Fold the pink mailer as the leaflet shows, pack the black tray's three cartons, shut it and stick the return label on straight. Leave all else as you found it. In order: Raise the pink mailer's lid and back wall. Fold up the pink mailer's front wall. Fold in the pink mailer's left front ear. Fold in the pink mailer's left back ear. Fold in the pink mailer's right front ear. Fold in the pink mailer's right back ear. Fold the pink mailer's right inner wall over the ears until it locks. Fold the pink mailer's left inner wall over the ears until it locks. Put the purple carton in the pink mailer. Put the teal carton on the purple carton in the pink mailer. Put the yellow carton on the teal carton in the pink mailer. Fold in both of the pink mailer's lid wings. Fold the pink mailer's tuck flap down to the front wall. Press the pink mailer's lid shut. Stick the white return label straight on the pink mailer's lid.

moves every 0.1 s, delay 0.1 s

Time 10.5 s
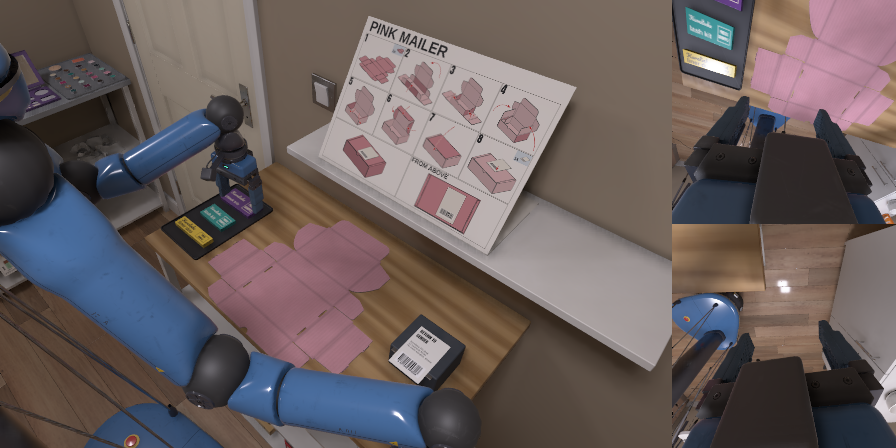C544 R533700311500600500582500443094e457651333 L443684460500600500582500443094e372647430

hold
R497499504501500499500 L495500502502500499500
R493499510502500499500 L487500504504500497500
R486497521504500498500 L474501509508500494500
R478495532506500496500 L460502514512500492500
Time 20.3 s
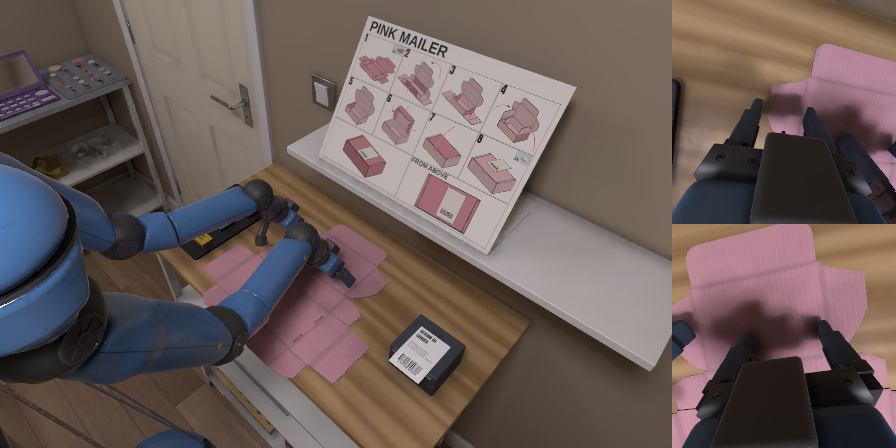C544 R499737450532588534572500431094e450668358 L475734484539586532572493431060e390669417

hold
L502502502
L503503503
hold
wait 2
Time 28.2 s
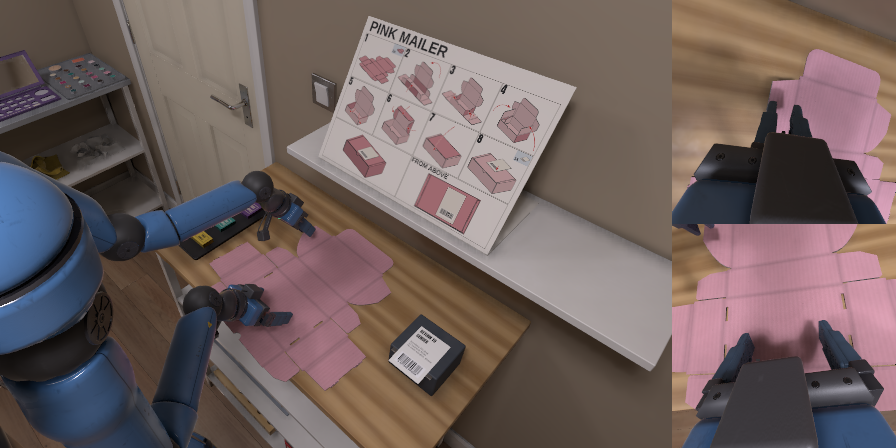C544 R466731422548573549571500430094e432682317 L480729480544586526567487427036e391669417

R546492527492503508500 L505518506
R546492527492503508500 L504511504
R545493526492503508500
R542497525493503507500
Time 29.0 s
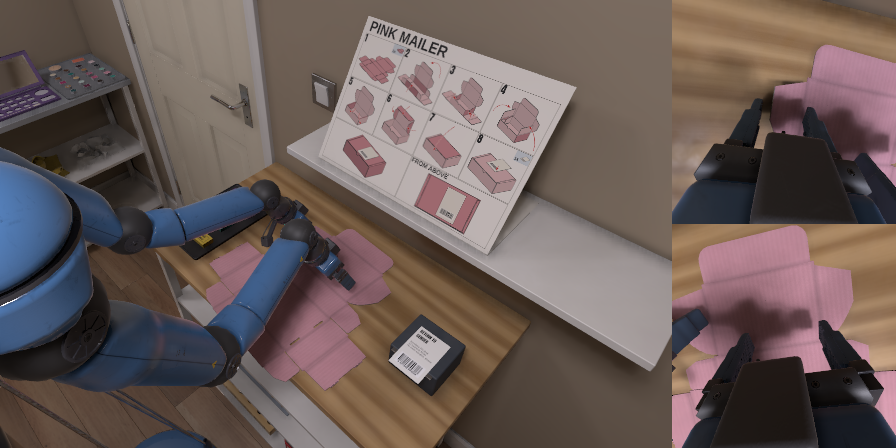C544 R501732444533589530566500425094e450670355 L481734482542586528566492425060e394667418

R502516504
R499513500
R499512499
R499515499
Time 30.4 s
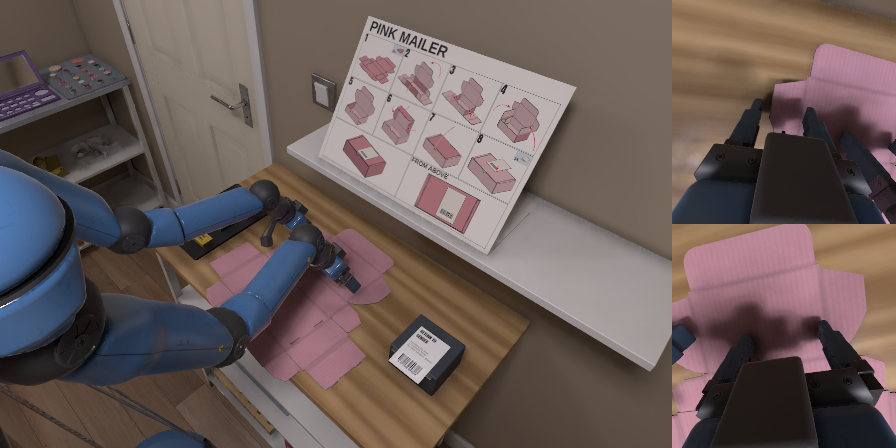C544 R503737446534589530566500425094e451668358 L481734482543586528566492425060e394666419

hold
L507502497
L511502493
L511500493
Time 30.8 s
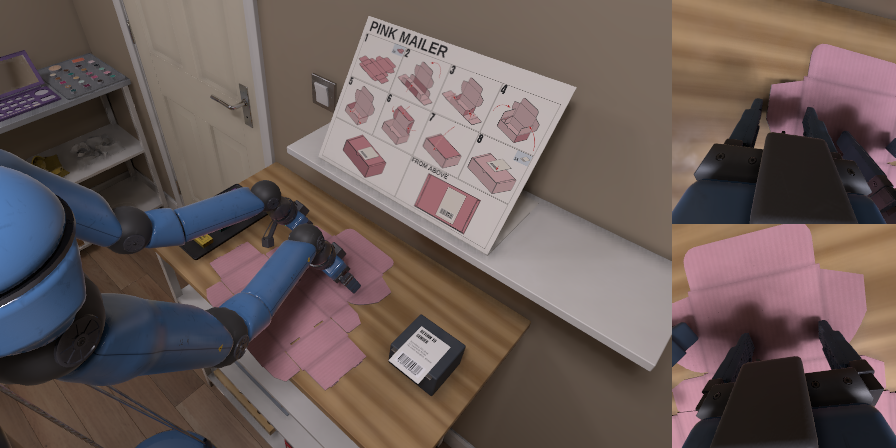C544 R503737446534589530566500425094e451668358 L483734480543586528566492425060e395666418

L509499495
L508499495
L508499495
L508498496
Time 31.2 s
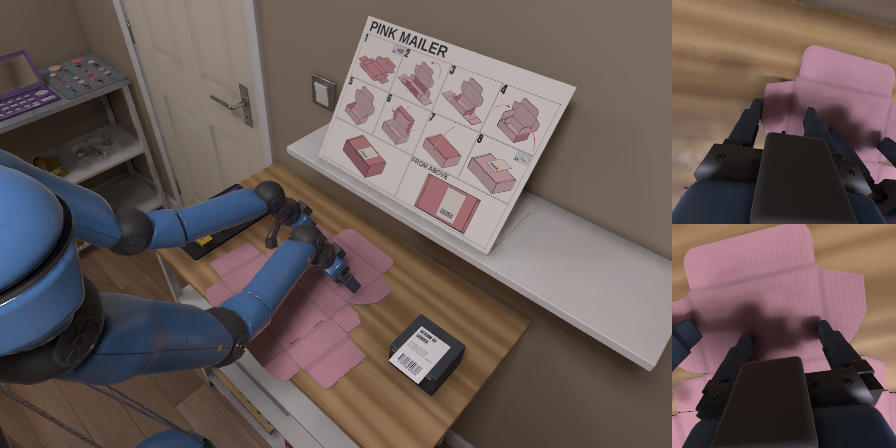C544 R503737446535589530566500425094e451668358 L485731478542586529566493425061e396666417

L507497496
L507497497
L507497497
L507497496
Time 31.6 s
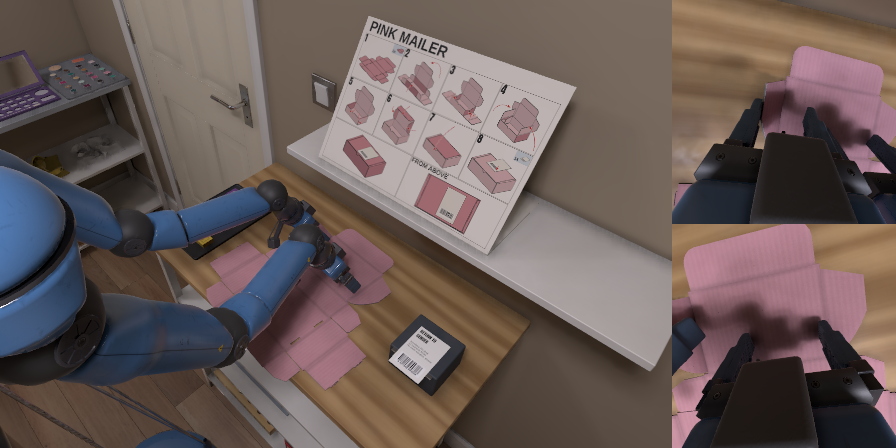C544 R503737446535589530566500425094e451668358 L487729475542586528566492425060e396666416

L507498497499500500500
L508501497496500498500
L508505496493500494485
L506508497492500493500
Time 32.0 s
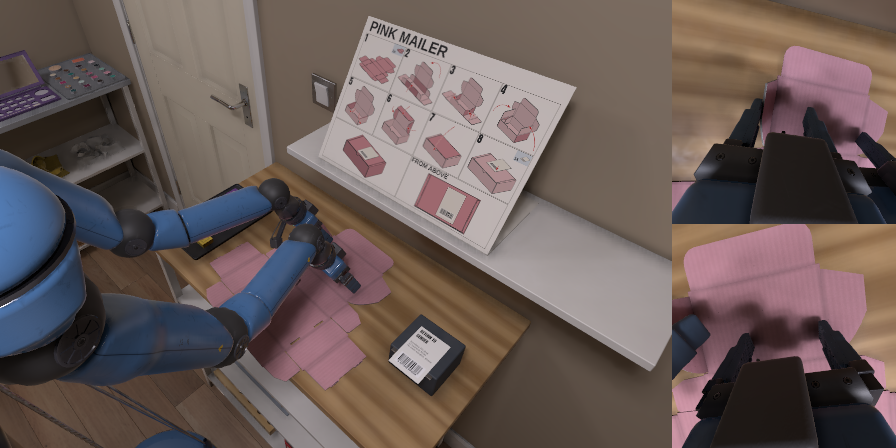C544 R503737446535589530566500425094e451668358 L489728473546585524566485426060e397666416

L504510500492500493470
L501509504494500495500
L498509506497501498471
L497510508
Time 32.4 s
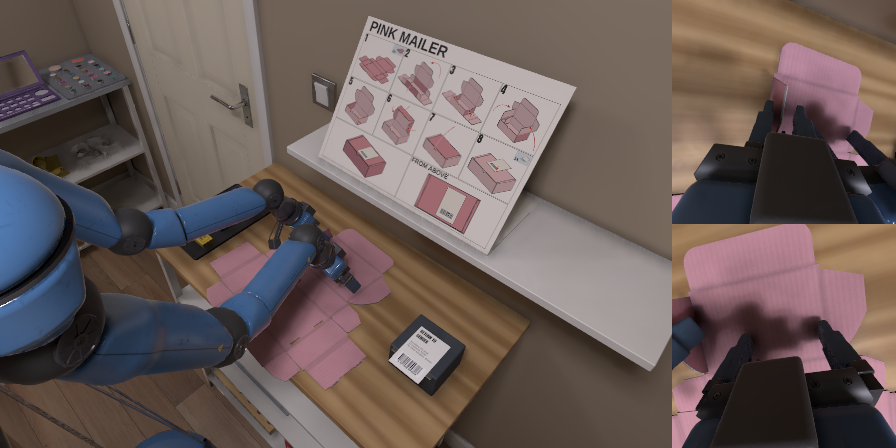C544 R503737446535589530566500425094e451668358 L488730474552583518564475427017e395666418

L497510508499500500483
L497510509498500500500
L499511507
L501511504
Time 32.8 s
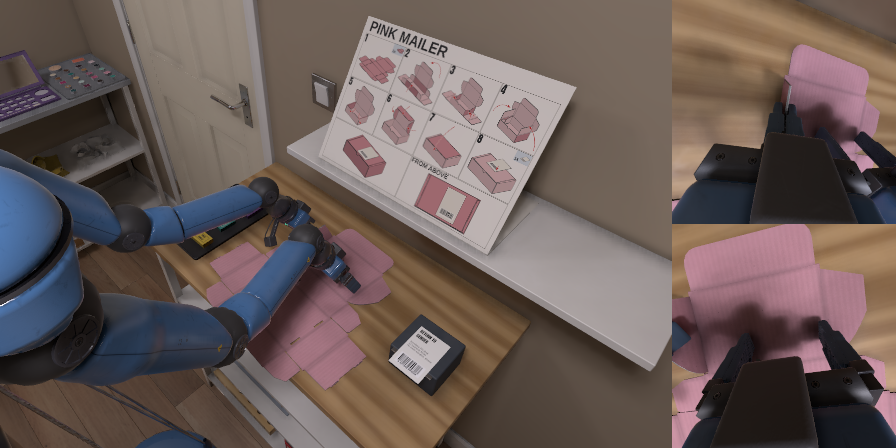C544 R503737446535589531566500425094e451668358 L486732477553583517564474428007e394666420

R498516499 L502511503
R498513499
R497509498
R495501497499500501500
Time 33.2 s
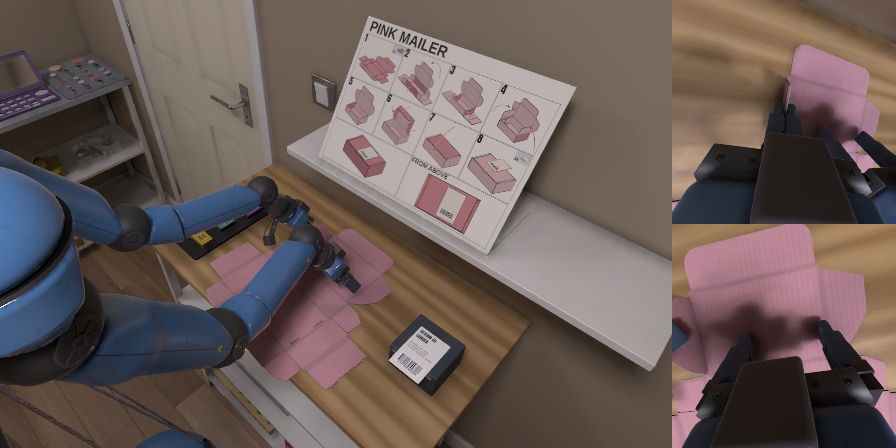C544 R503737446535589531566500425094e451668357 L485732477553584516564474428006e394666420

R491493495500500500500
R484488490503499497500
R476489484504499496500
R466495478505500495500
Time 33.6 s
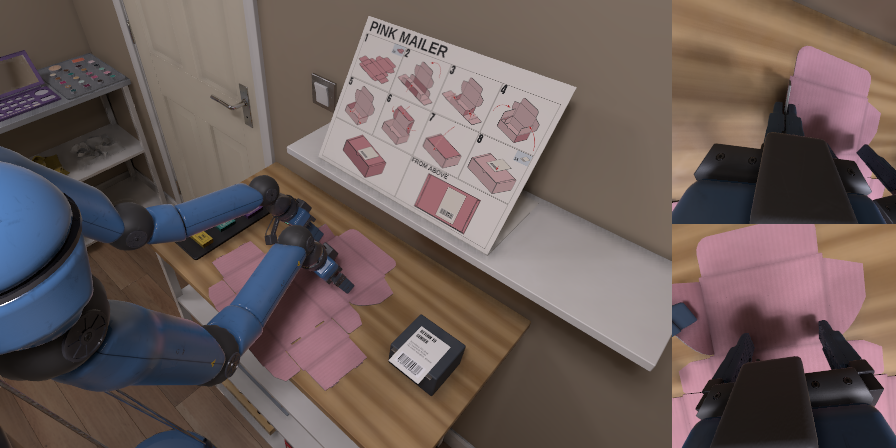C544 R496732441537586534567500425094e445674348 L487732478553583516563473428007e394666420

R459499475506500493500
R457502473506500493500
R457502472506500493500
R457501472506500493500
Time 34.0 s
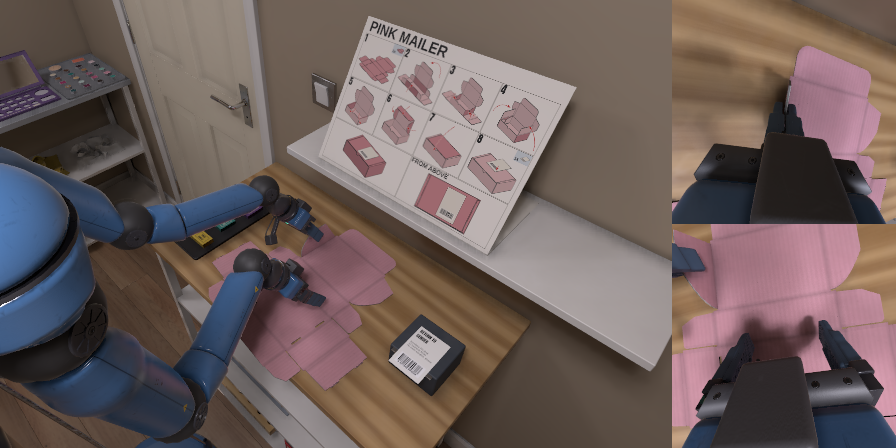C544 R477732429546579541566500425094e434681327 L487732478553583516563473428007e395665421

R457501473506500493500
R462503477506500494500
R469505481505500495500
R480507487504500496500
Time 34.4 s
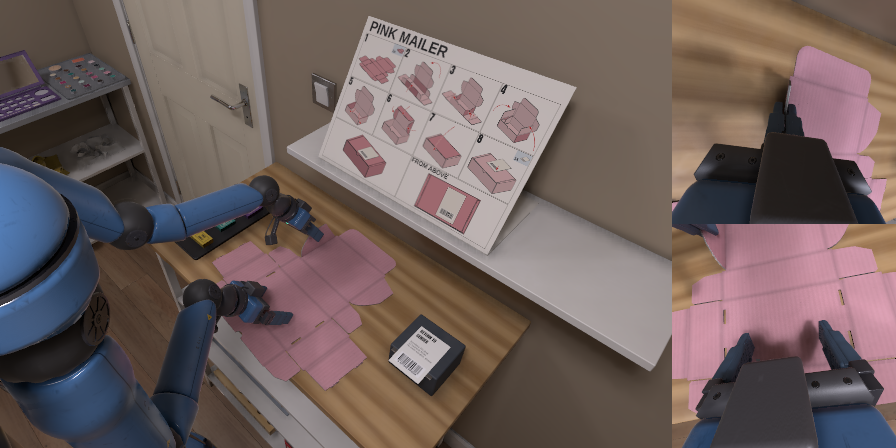C544 R460732419554570547566500425094e431682312 L487732478553583516563473428007e395665421

R490511494
R497513498501500499500
R500511500
R501510500
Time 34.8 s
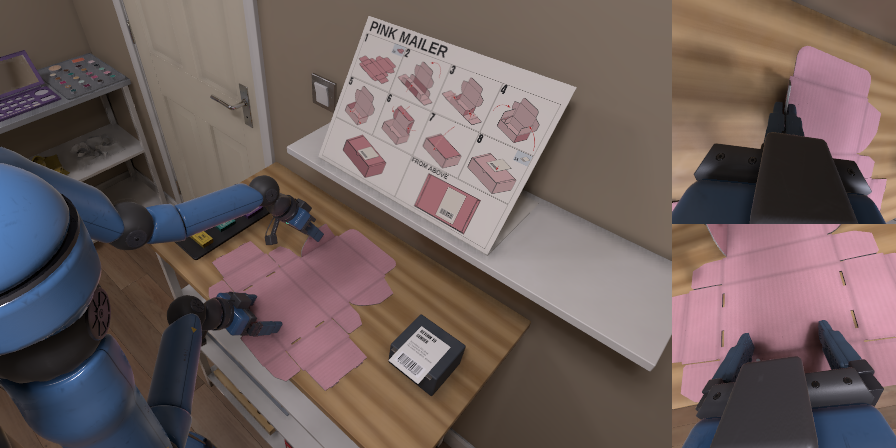C544 R457736417556567549566500425094e432682310 L487732478553583516563473428007e395665421

R501512499
hold
hold
hold
L499501498499501496500
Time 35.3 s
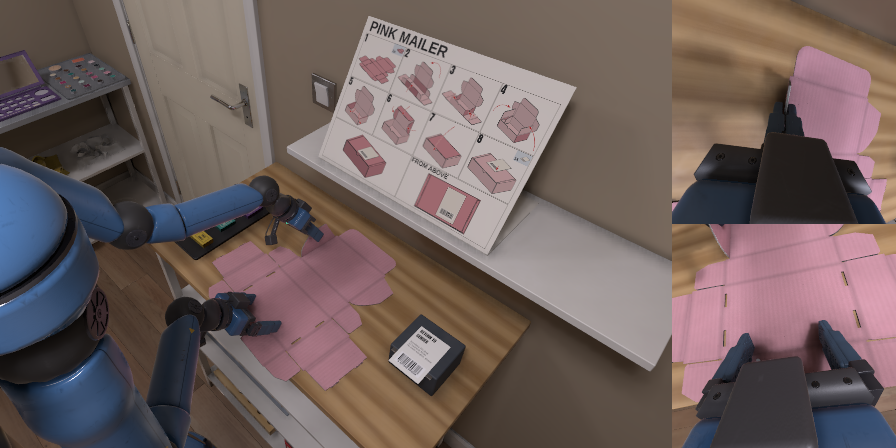C544 R456736417556566550566500425094e432682310 L487732478553583516563473428007e395665421

L498492498497503489500
L495482498496507482500
L492475497496510478500
L489473496497512476500
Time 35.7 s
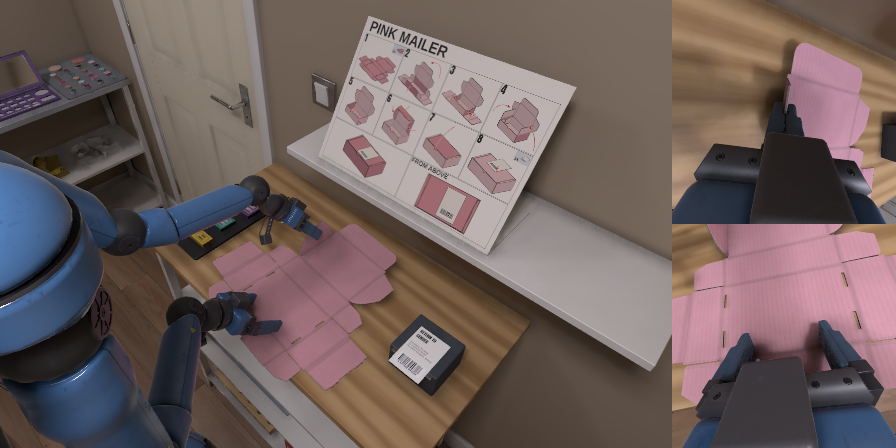C544 R457736418556566550566500425094e432682310 L485727476570571508551458425007e385671418

L487475495498514476500
L485478493501517478500
L483480491504519479500
L481483489507519481500
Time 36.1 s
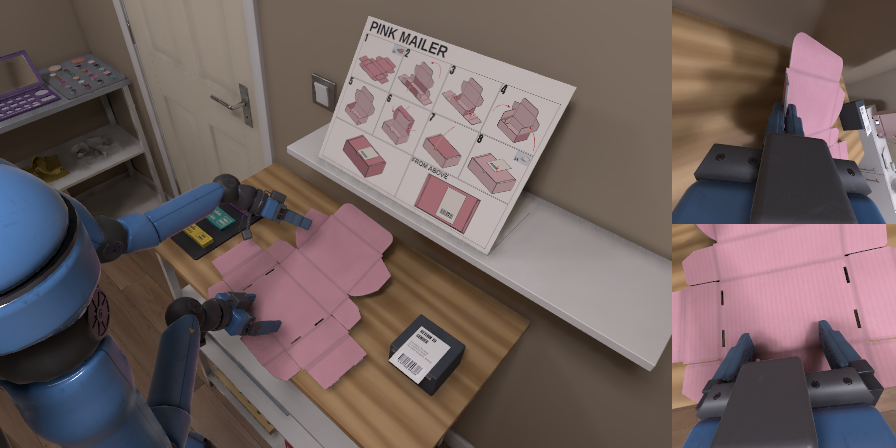C544 R456735417556566550567500425094e432682310 L479715474590542491517446418007e377673419

L480484488509519482500
L481486488512520483500
L482488488515520485500
L482491488516520487500
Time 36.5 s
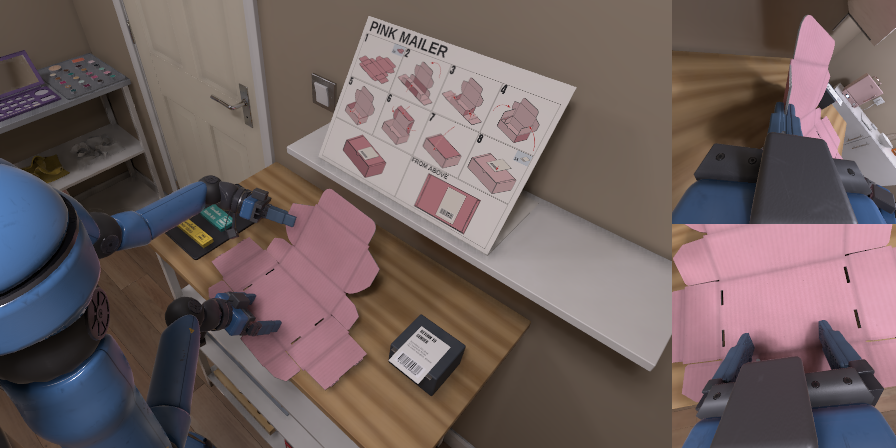C544 R456735417556566550567500425094e432682310 L470708468593519469479459411003e375672423

L483493488517521488500
L484495488518521490500
L484497488518521491500
L485498488519521492500
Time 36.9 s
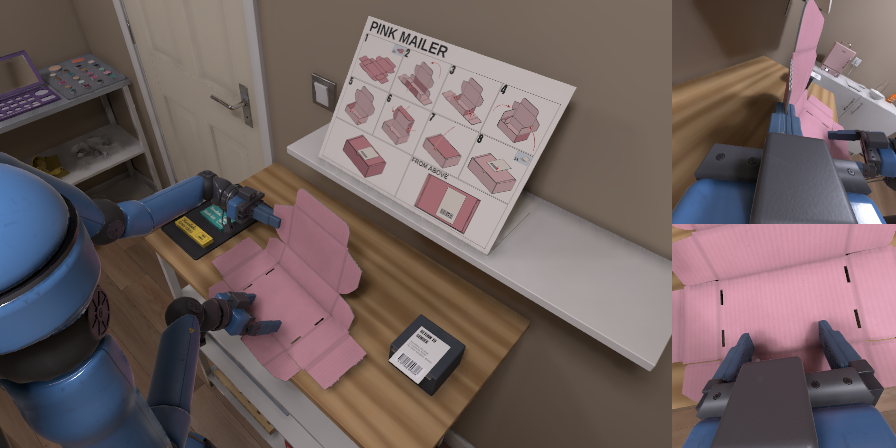C544 R456735417556566550566500425094e432682310 L462705462583513446448487416003e377668430

L486500487520520492500
L486501486521518492500
L486502486522517492500
L485505484522516491500
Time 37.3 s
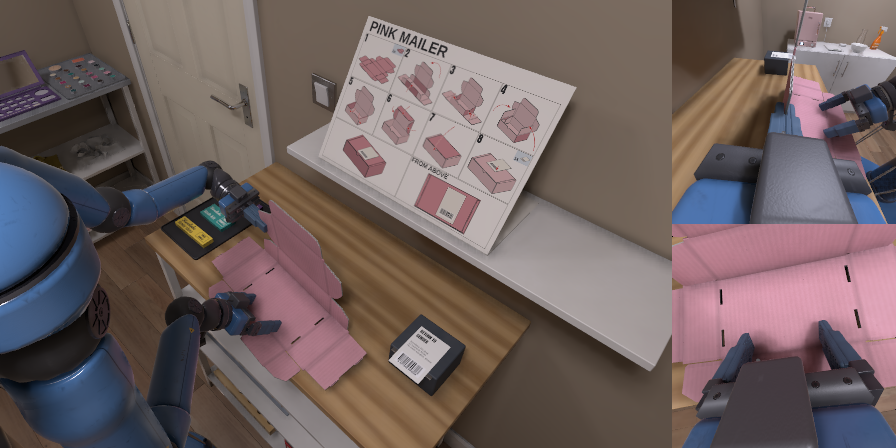C544 R456735417556566550566500425094e432682310 L455704457568520430427518434003e378667432

L485507483522515491500
L485509482523514491500
L485511481523513491500
L484514480523511490500
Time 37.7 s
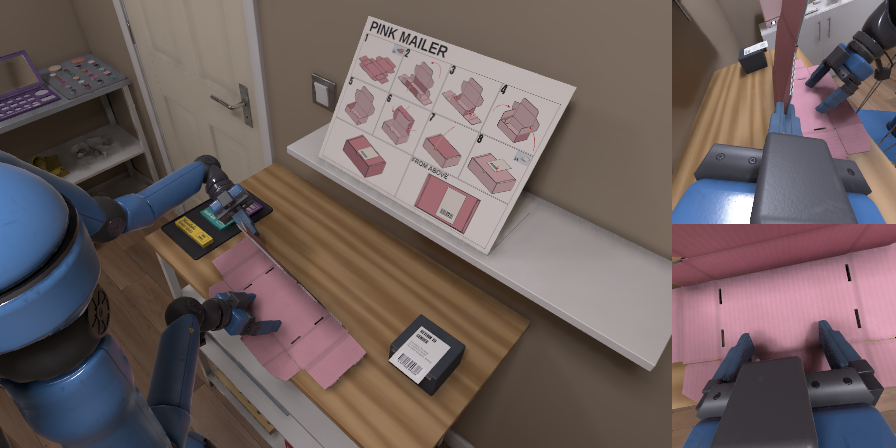C544 R456735417556566550566500425094e432682310 L447707451557534425421549463003e375671425

L485517481522509490500
L488516484517506492500
L491513487511503495500
L496508491505502498500
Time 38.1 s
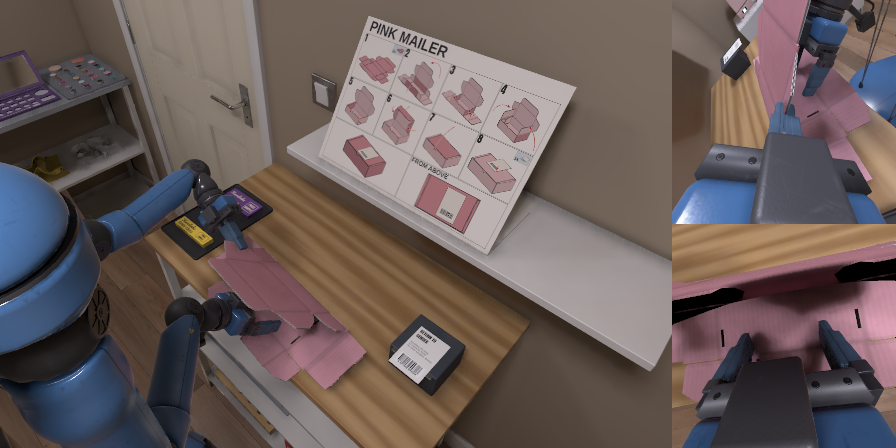C544 R456735417556566550567500426094e432682310 L441712445555547431429570490003e369676415

L499505494
R504514499
hold
hold
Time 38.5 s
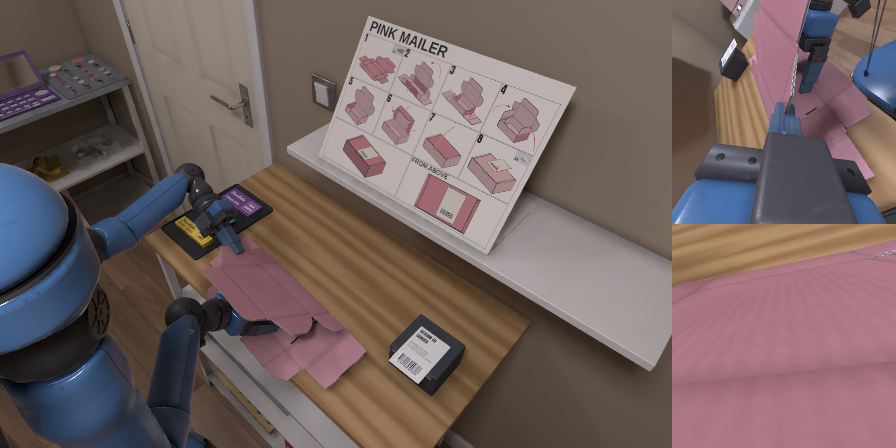C544 R456735417556566551568500426094e432682309 L440713444556548433431572493003e368677414

L501502496497500503500
L505498499493498506500
L509494503486496510500
L515490509480492513500
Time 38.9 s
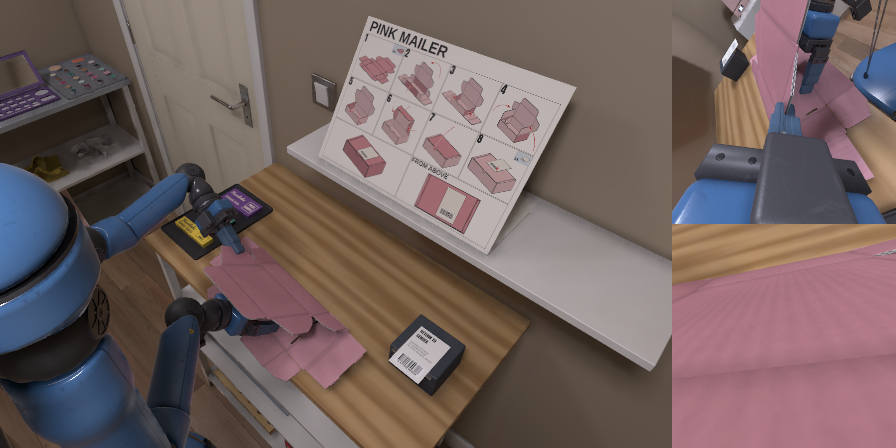C544 R456735417556566551568500426094e432682309 L441712445556546431428569488003e370675418

L520488513475489516500
L523488515474488518500
L524490516475488518500
L525492517476487519500
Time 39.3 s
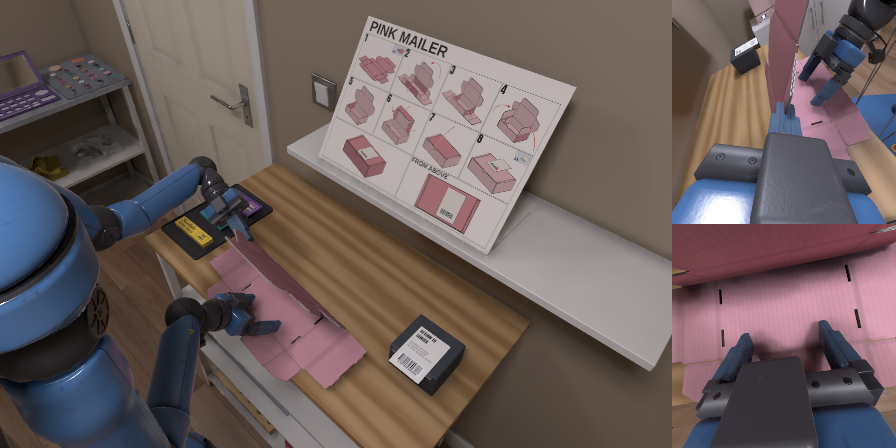C544 R456735417556566551567500426094e432682310 L448706451558532425420542456003e377669429

L526494518477487520500
L527498518478487521500
L527500518480487522500
L523501515485489519500
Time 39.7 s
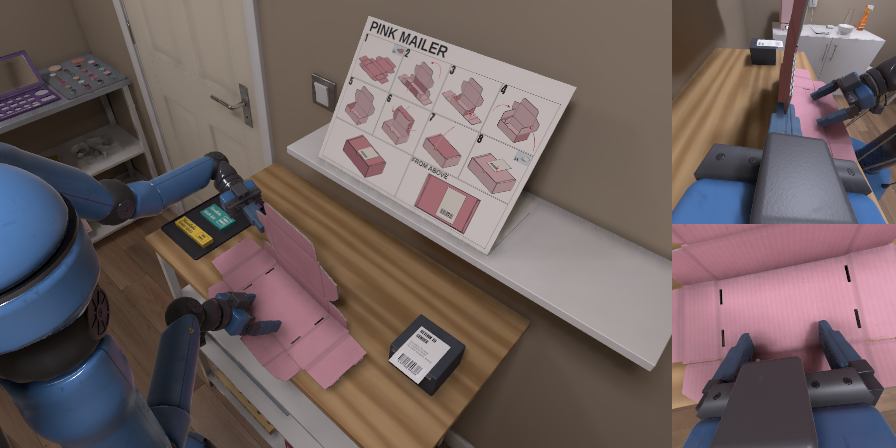C544 R456735417556566550566500425094e432682310 L458704460563526427424499435002e384659440

L517502511489492514500
L511501506494495507500
L506500502498498502500
L504500501
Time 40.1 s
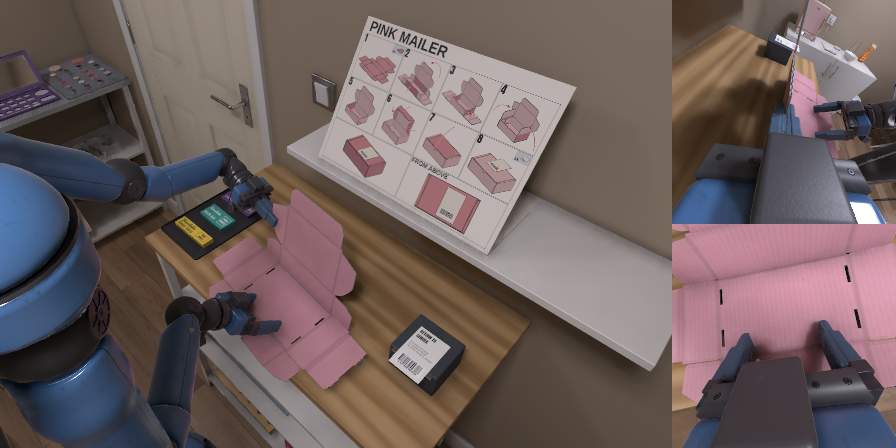C544 R457735417557566550566500425094e432682310 L463705463565527429433478429002e387655443

hold
hold
L501501501500500500500
hold
hold
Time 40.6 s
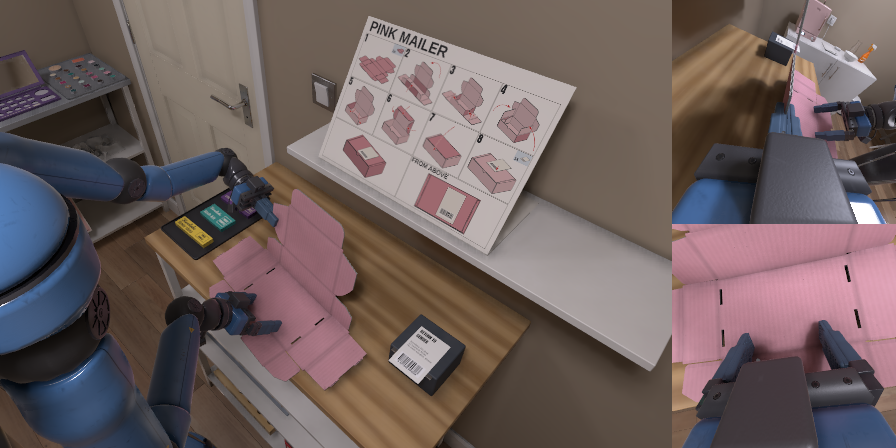C544 R457735417557566550566500425094e432682311 L462705463565527429433478429002e387655443

hold
L502500501500500501540
L502500501500500501540
L502501501500500500540
L502501501500500500540
L502500501500500500540
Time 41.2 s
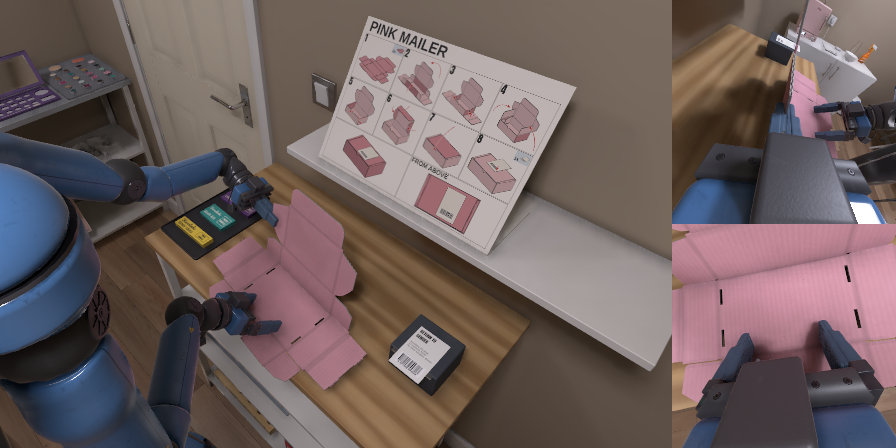C544 R457735417557566550566500425094e432682311 L462705463565527429433478429006e387655443

L501501501500500500540
L501501501500500500533
L501501501
hold
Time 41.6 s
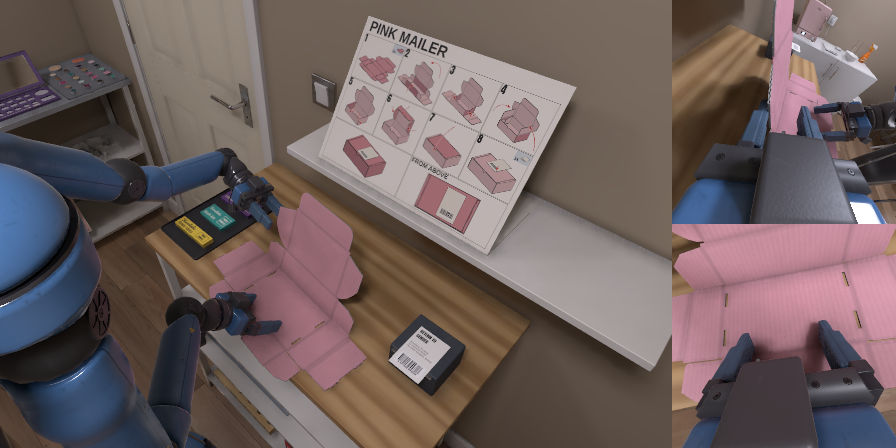C544 R456736418556566550566500425094e432682310 L463705463565527429433479429042e387655443

hold
hold
hold
hold
L497499505499497501500
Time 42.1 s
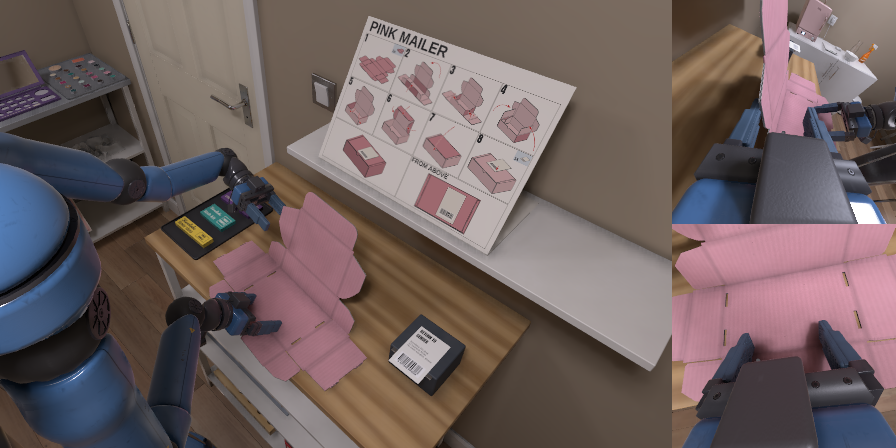C544 R456736418556566550566500425094e432682310 L463705463565527429433478429061e387655443

L491496510500494502500
L481495510502492502500
L473496507505491503500
R503510497 L467500500508493505500
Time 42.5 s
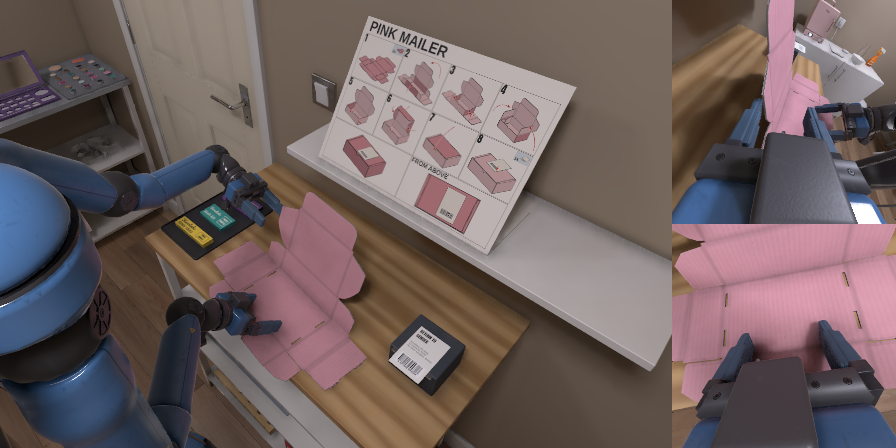C544 R456736418556566550566500425094e432682310 L456703467571531437440478423061e377666434

R505505498496500505500 L464508488513497508500
R509500499493500507500 L462515478518501510500
R516494503488499511500 L462519470521504512500
R522491506484496515500 L464521464522506514500
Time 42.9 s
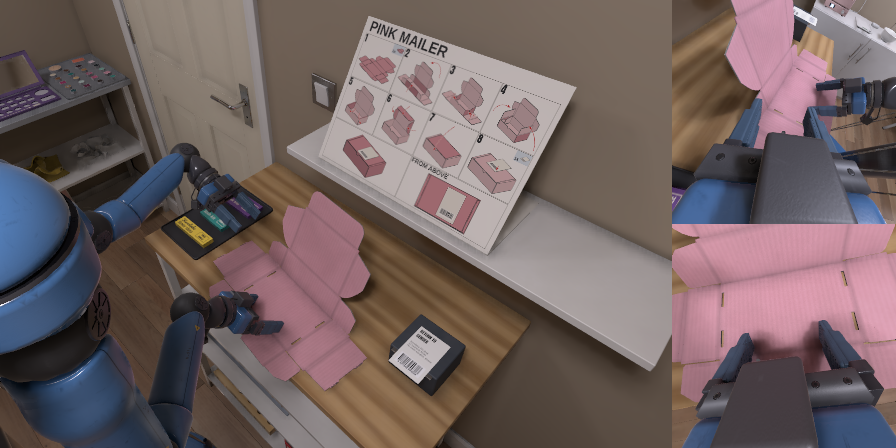C544 R459735417551573545567499425094e431682313 L440707460568553449445490417061e366677415

R524495508481492517500 L475522459521507515500
R525501508479490518500 L488522455521508515500
R526504508478489519500 L499522453521509517500
R525504507479489518500 L506522452520509518500
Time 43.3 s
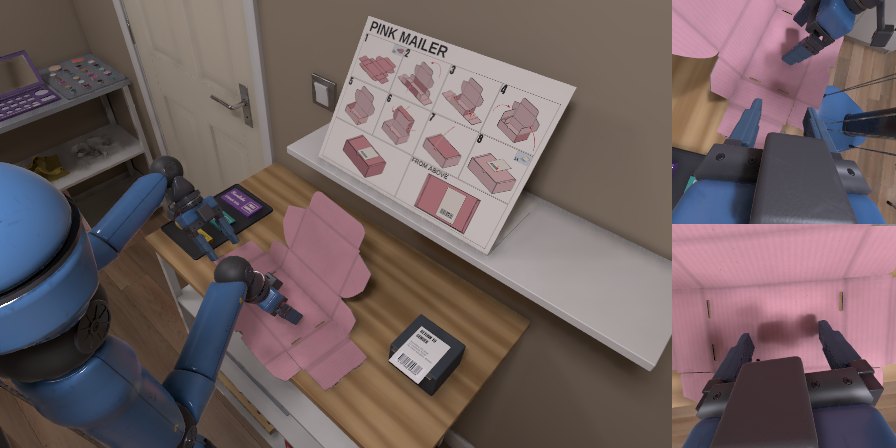C544 R470734421524594525576497435094e437680332 L431716442548581466438504422061e358682395

R520505506484491514500 L509522452519509517500
R514507504488494509500 L509523454519508517500
R507509501493497504500 L510527462518506516500
R502509499497499500500 L511529471516504514500
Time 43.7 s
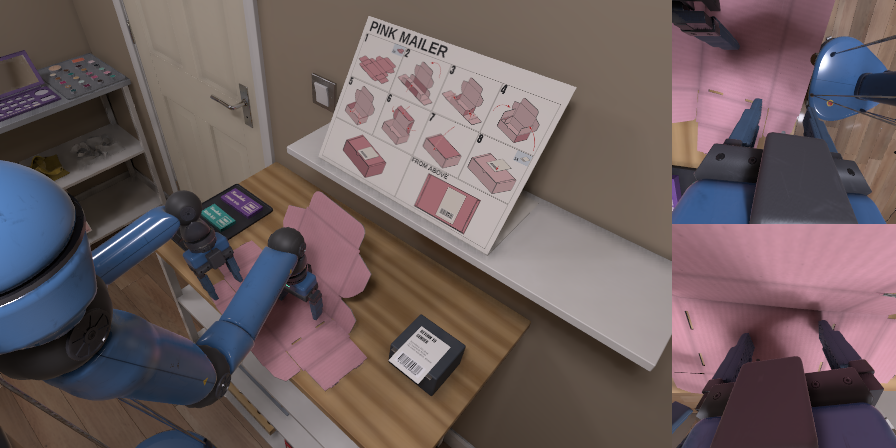C544 R478737423504600504583499445094e445674347 L435726422520597489427507432061e354682389

R500510499498500498500 L510524482512502510500
R500514499 L508517492507500506500
R500516499 L505510498502500503500
R500517499498501497500 L503504501500500501500
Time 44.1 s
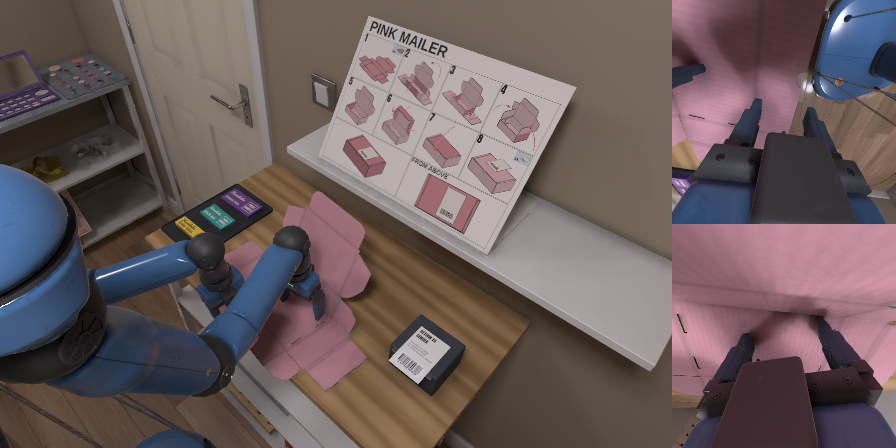C544 R478738423503600504584499446093e446674348 L438736414506600505424508435061e358682389

hold
hold
hold
hold
L500500502
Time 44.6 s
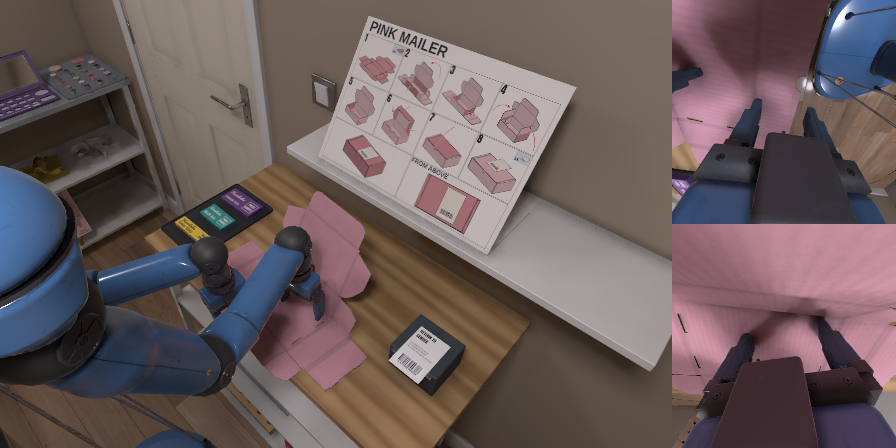C544 R478738423503600503584500446093e446674348 L438736414506600505424508435061e359682390

hold
R500517499
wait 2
L503504504
L504508505500501500500
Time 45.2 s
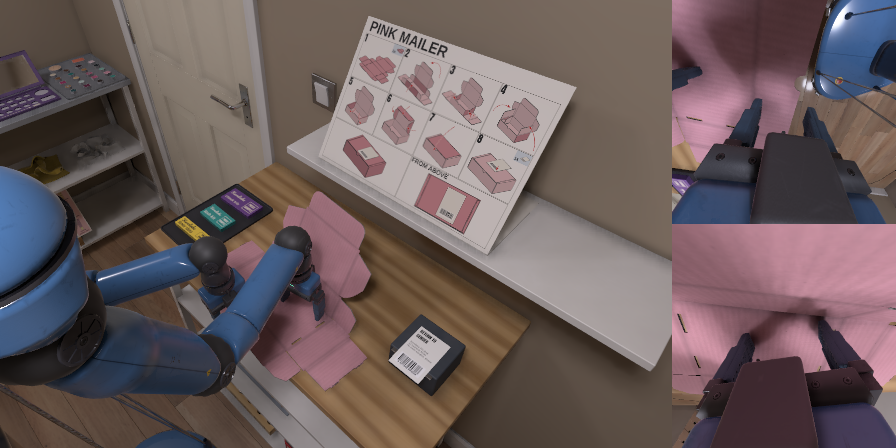C544 R478738423503600503584500446093e446674349 L438736414506600505424508435061e358682390

L503508504
L502506503
L505504505
L508502508
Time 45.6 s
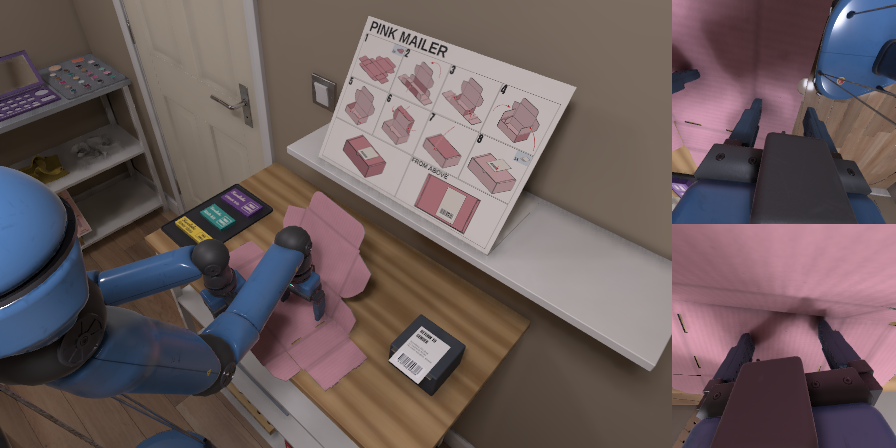C544 R478738423503600503584499446093e446674349 L439738415506600505424508436061e359682390

L509501509
L508501508
hold
L505500506
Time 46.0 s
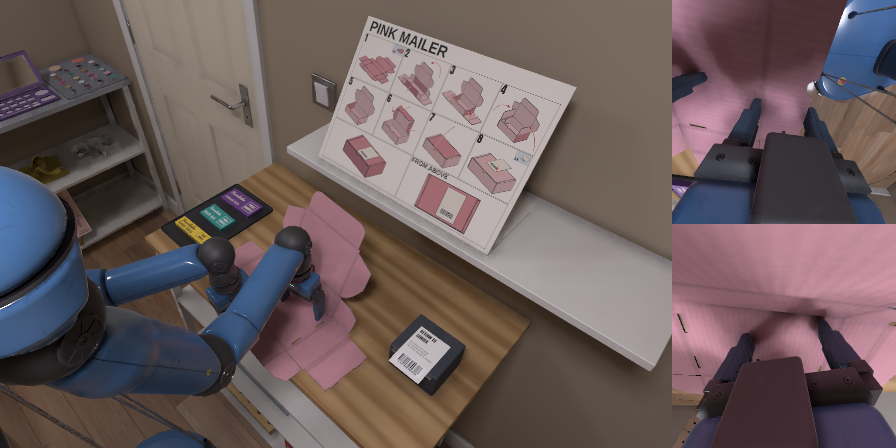C544 R478738423503600503584499446093e446674349 L441739416506600504424507436063e362681391

L505499506
hold
L505498505
L506497505
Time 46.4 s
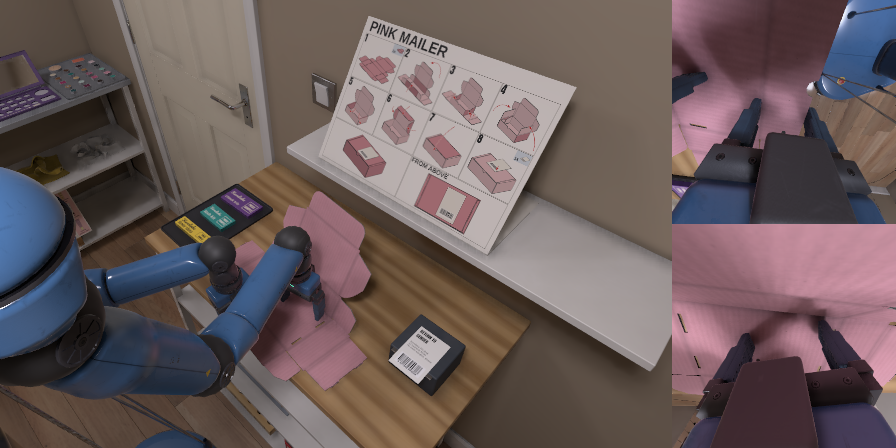C544 R478738423503600503584499445093e446674349 L441738417505600504424507436063e362681391

L506495505
L506494506
L506493506
L507492506
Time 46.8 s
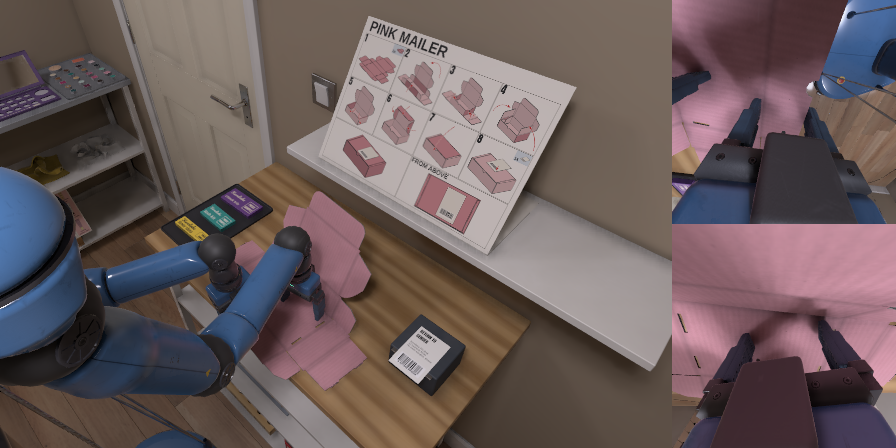C544 R478738423503600504584499445093e446674349 L441736417505600504424507436063e363681391

L508491507
L509490508500500499500
L510490509
L511489510
